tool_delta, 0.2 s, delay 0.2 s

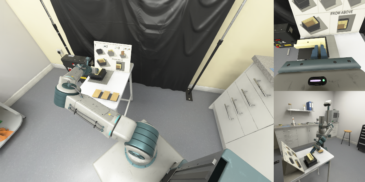R -369 648 787, 19 62 76, 97 -1 -23, 8. Base. Camera 761, 0 77 64, 100 0 0

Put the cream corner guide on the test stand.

R500499508500500500492 B500500500
